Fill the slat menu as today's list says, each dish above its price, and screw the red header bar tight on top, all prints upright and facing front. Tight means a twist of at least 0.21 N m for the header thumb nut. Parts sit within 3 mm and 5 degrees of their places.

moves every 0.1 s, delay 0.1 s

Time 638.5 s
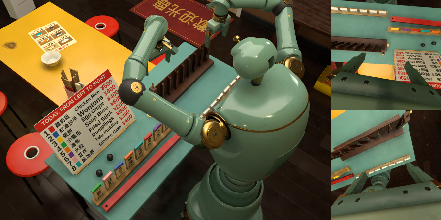C554 R565752537500600500575500566110e635712549 L497743482501600500425500434110e477700413

hold
hold
hold
hold
hold
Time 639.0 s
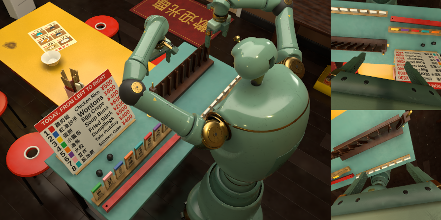C554 R565752537500600500575500566110e635712549 L497743482501600500425500434110e477700413

hold
R504504497500505500460 L494503487500505500460
R508509494500511500460 L487508472500511500460
R510513491500515500460 L482511462500515500460
R511514490500517500460 L480512457500517500461
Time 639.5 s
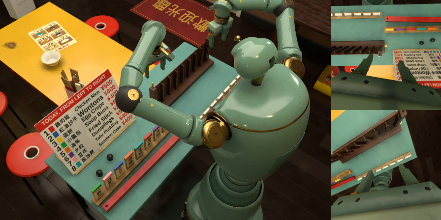C554 R568756535500600500584500554070e638714550 L492746472500600500416500445068e473705403

R511516491500518500500 L479512455500518500500
R511516491500517500500 L480512456499518500500
R511516491500517500500 L480513456499518500500
R511516492500518500500 L479513455499518500500
R511516491500518500500 L479513456499518500500
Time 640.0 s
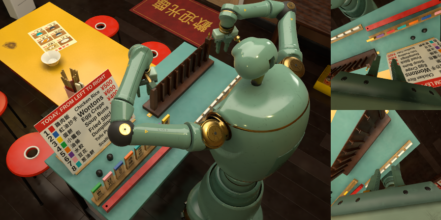C554 R574765531499600500597500522031e643721551 L480753447500600500403500477031e470718378

R510516491499517500500 L480513459499518500500
R510516492499517500500 L482513462499518500500
R510517493500518500500 L483514464499518501500
R510520492500518499500 L483517463499518501500
R511522491500517499500 L483519462499517500500
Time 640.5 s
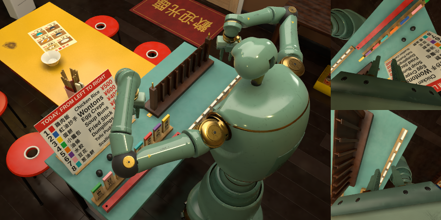C554 R579775527500600500599500488031e647728552 L470761426500600500401500512031e475731358

R511524491500517500500 L483520463499517500500
R511526492500518500500 L483521464500518500500
R511528492500518500500 L484523466500518500500
R510528492500517500500 L485523469499518501500
R508526494500517500500 L487522474499518501500
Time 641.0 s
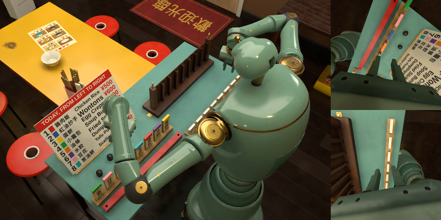C554 R585790522500600500589500455031e651737552 L461774407500600500411500545031e486740342

R506526496500517500500 L490522479500517500500
R505532496500513500500 L492528481500513500500
R505536496500508500500 L493533483500509501500
R504535497500504500500e502510500 L495533489e510513493
R502530499e501514498 L498529495e505511495
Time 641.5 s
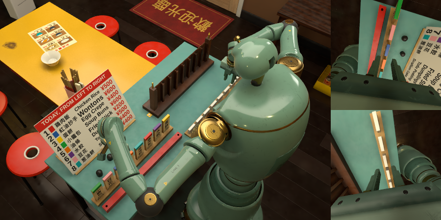C554 R588809520501600500578499437031e652745551 L457790397500600500422500563031e493747335

R501517500 L499517498500500500500
hold
hold
hold
hold
hold
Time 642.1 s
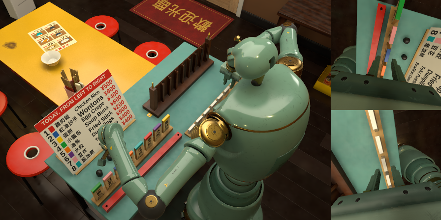C554 R588813520500600500578500437031e653749551 L456794397500600500422500563031e494748335

R499512501500501501500
R498524502
R499525502500501500500
R501520500
R501511499
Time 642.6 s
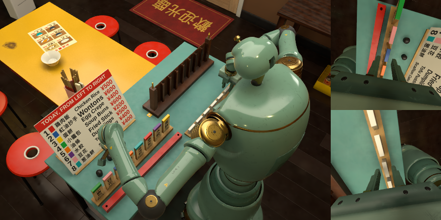C554 R587823521500600500577499436031e652754550 L456794397500600500422500563031e494748335

hold
hold
R500499500500500500469
hold
hold
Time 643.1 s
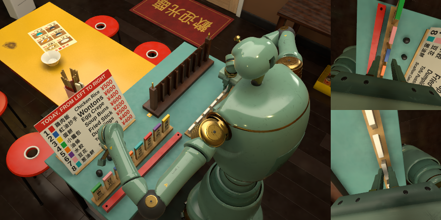C554 R587824521500600500577500436011e652754550 L456794397500600500422500563031e494748335

hold
R500498500
R500488500
R499476500
R491466501
R482461501
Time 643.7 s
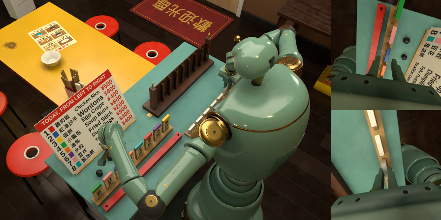C554 R587817521500600500577500436011e651750551 L456794397500600500422500563031e494748335

R469464497
R459472492
R455477489500499500500
R455477489
R455477489
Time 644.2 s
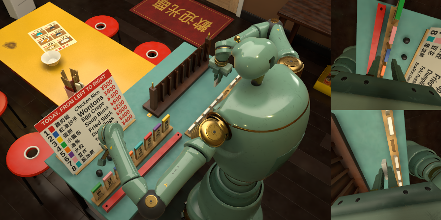C554 R567799518501600500577499437011e627743553 L456794397500600500422500563031e494748335

R455478489 L501500500
R455477489
R454477489
R455478489501499501500
R455478489
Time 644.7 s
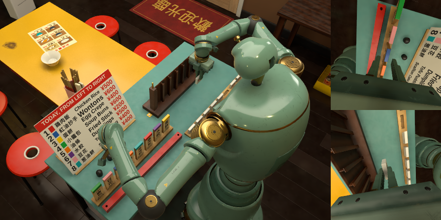C554 R542787511501600500577499437011e601735547 L456794397500600500422500563031e494748335

R454478490
R454480493
R453485498
R452490504
R458495508
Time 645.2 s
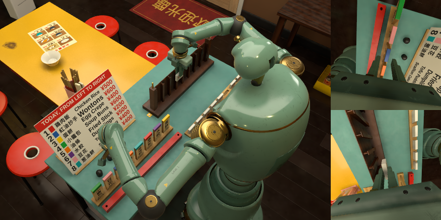C554 R516776507501600499578499437011e580727531 L456794397500600500422500563031e494748335

R469499510
R484501507
hold
hold
hold
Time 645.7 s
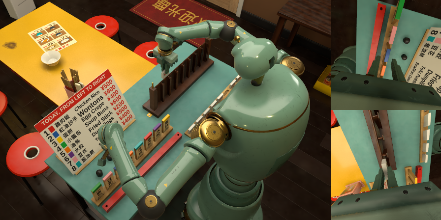C554 R504776509500600500578500437011e575727525 L456794397500600500422500563031e494748335

hold
hold
R500509499 L499508500
R500519497 L498516501
R500522498500500499500 L497518502
R500520499 L498516501
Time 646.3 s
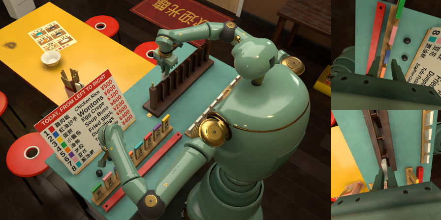C554 R504782509500600500578500437011e574731526 L456799397500600500422500563031e494748335

R501519499e500516502 L500515500
R501518499 L501513500
R500511500 L500507500
L500502499
hold
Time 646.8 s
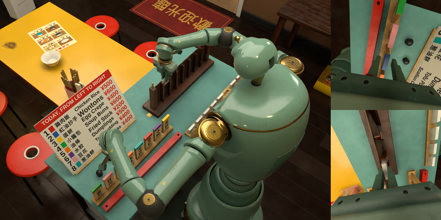C554 R504790509501600500578499437011e574736526 L455806397500600500422500563031e494749336

R501500499500500500520 L501499500500500500469
hold
hold
hold
hold
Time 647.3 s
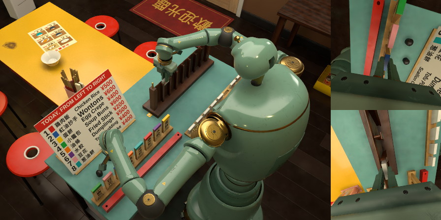C554 R504790509501600500578499437026e574736526 L455806397500600500422500563011e494748336

R500499500
R500497500 L500498500
R500488500 L500488499
R502480498 L500476500
R512480490 L495464505e492494506
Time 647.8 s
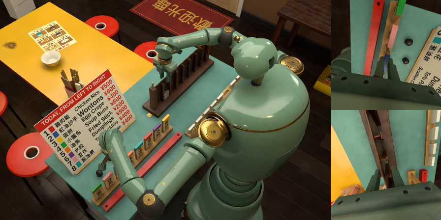C554 R504787509501600500578499437031e574733526 L455802397500600500422500563011e494748335

R523486480 L490455510e485491512
R531497473 L491451516
R536508469499501500500 L496454521
R537516468 L506461530
R536521468e509521509 L516470538
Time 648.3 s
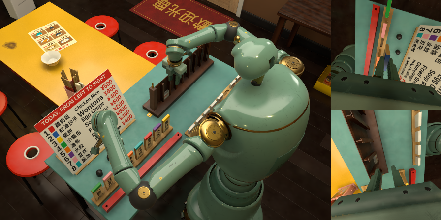C554 R519785496500600500577500437031e582735534 L452778405500600500422500563011e484740345

R535523469e506523506 L523481542
R535525469500499500500e505523504 L528488544
R535525470 L531490544501500500500
R533526470 L531491544
R529531474 L531492544
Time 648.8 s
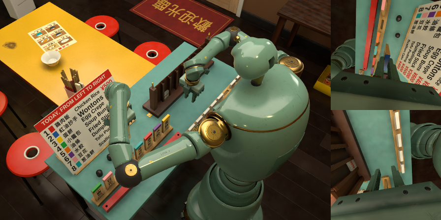C554 R538798479500600501578501437031e584747535 L466769429500600500422500563011e473731361

R524536479 L531491544e488477540
R515534487 L530491544
R507528494 L530491544
R503516498 L531491545
R501505500 L531492544501500500500
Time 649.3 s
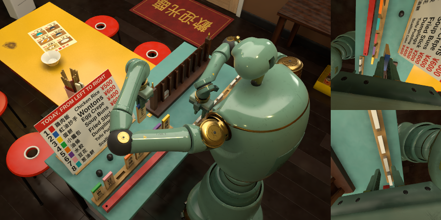C554 R547816472500600500578500437031e584758533 L483765453500600499422500563011e468719386

L531492544
L530491544
L530491544
L531491545
L530491545
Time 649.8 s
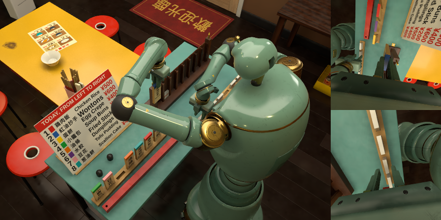C554 R547816472500600500578500437031e584758533 L499761478500600499422501563011e473710414

L526492545
L516494548
L505497549
L494499542
L488501531
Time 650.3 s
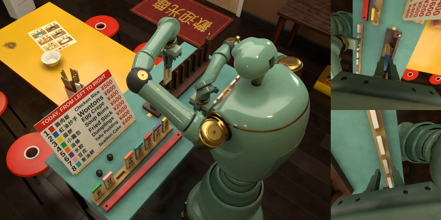C554 R547816472500600500578500437031e584758533 L508758504501600499422501563011e484709437

L491501517
L496500505501499501500
hold
hold
hold
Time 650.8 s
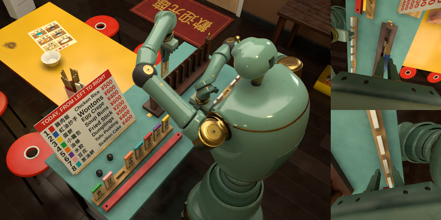C554 R547816472500600500578500437031e584758533 L505758510500600500422500562011e486710440

hold
R501504499 L502512499
R501508499500501500500 L503525497500501500500
R500510500 L502531498
R500510500500501500500 L501532499
R501508499 L501539500
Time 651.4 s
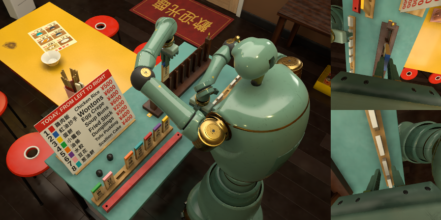C554 R547820472500600500577500436031e585761533 L506769510500600500422500563011e483717440

R501507499 L500546500
R500507499 L500543499
R500506500 L500532499
L500517499500500500500
hold
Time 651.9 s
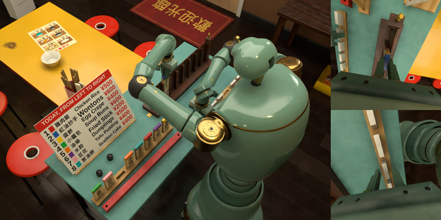C554 R547824472500600500577500436031e585763533 L506790509500600500422500563011e480729441

hold
R500500499500500500469 L500499500500500500520
hold
hold
L501499499
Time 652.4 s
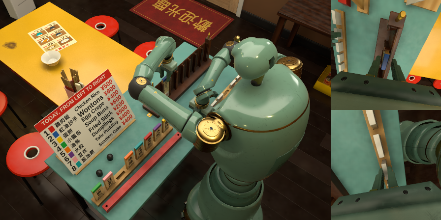C554 R547824472500600500577500436011e585763532 L506790510501600500422500563031e480729441

R501499500 L501498499
R501492500 L501489500
R500486500e500495502 L501480497
R501484500 L503479484
R502484502500500500500 L504483469
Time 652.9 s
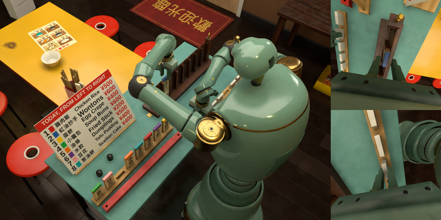C554 R547820472500600500577500436011e585760533 L506785508500600500422500563031e479725439

R503484505 L500490458
R505483509 L494497452
R506481512 L484500452
R505480515 L474500456
R504478524 L468500457
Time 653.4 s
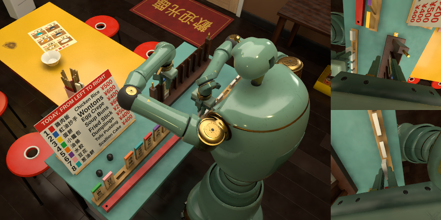C554 R550810476500600500577500436011e589753538 L502781485500600501422500563031e469722416

R501477530 L467501458
R487474526 L471505457
R471470519 L476509454
R462469512 L483515452
R459471509e480480487 L491520451
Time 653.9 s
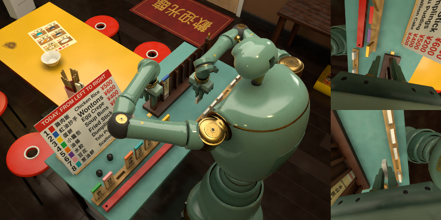C554 R541795489500600500577499436011e590741541 L487784461500600501422500563031e466728388

R458471508501499501500e478481484 L497523452
R458472508 L500524455
R456473508 L501521462
R454476509 L500516471
R453483510 L500508484
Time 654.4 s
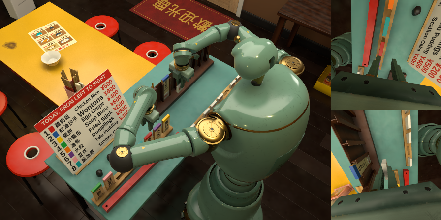C554 R517780493501600500578499437011e578729529 L485796437500600501422500563031e471737364

R454490511 L501502495
R460496510
R469500508
R483501504
hold
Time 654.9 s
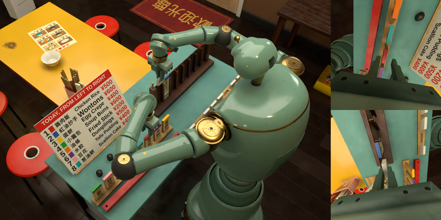C554 R496776498501600499578499437011e566727513 L485797435500600500422500563031e472737363

R500501501
hold
R500502500 L500501500
R500510500501500500500 L501506499
R501518501 L502511498500499501500
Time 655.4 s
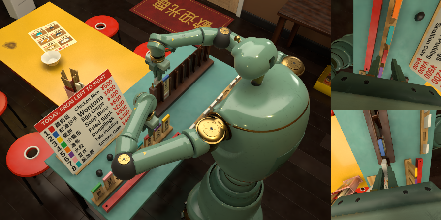C554 R495777498500600500578500437011e566728513 L485798435500600500422500563031e472737363

R501521501 L502513498
R501521500 L502513499
R501520499 L502512499
R501518499 L501510499
R501509500500500501500 L500505500
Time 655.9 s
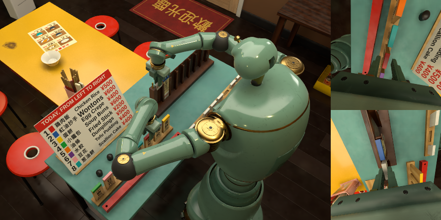C554 R496789498500600501578500437011e566735515 L486805434500600500422500562031e472739364

R501502500
hold
R500500499500500500520 L501499500500500500469
hold
R501499500
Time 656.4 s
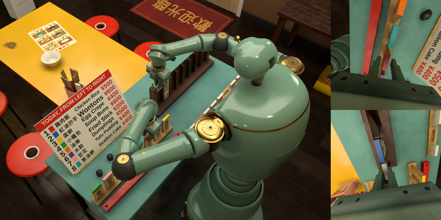C554 R496790498499600500578501437028e566735515 L486806434500600500422500562011e471739364

R501499500
R500497500 L500498499
R500489500 L500491499
R503480498 L500483500
R513480490e506491509 L499477502
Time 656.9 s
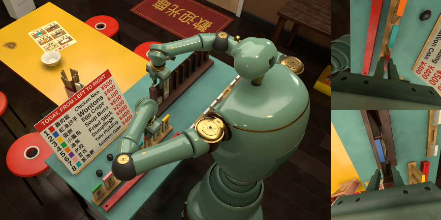C554 R496787498499600500578501437031e567732516 L486803434500600500422500562011e472738363

R523486481e509497515 L497475504
R531497473 L494472506
R535508468 L492468507
R536516466 L492463511
R535521467499500499500 L493459515
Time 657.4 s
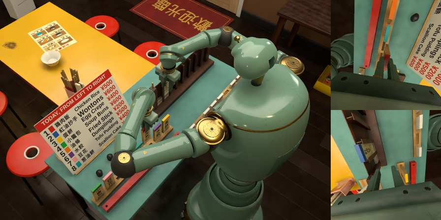C554 R510785485498600501578502437031e573734524 L483787437500600500422500562011e471733366

R534524467 L496458522500500500500
R533526467 L500460529e495473530
R532526466 L505464535e495473537
R531526467499500499500e498525495 L510469539e498475542
R528531471e498528494 L515475541500501500500
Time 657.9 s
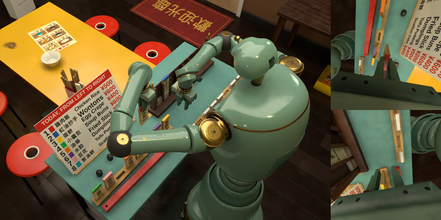C554 R529798467499600501578501437031e573746524 L482766452500600499422500562011e468720385

R523535477e499529493 L520480542
R514533487 L524486542501500500500
R507529494 L528491541
R503517498 L531495541
L530498540
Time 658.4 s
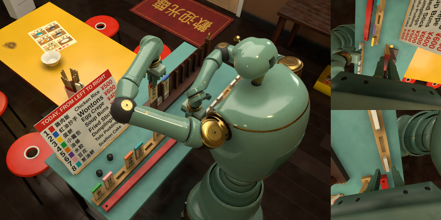C554 R537816459500600500578500437031e573757522 L495757476500600499422501563011e472710411

L521499542
R500499499 L507500543
L493502535
L484503523
L487502510
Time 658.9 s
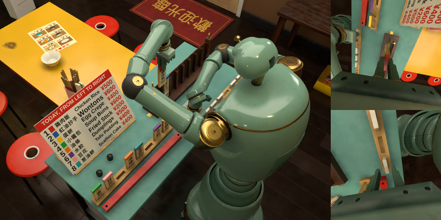C554 R537816459500600500578500437031e573758522 L500758497500600499422501563011e478710429

L495501502
hold
hold
R500504500 L499513500
R500508500500501500500 L498526500
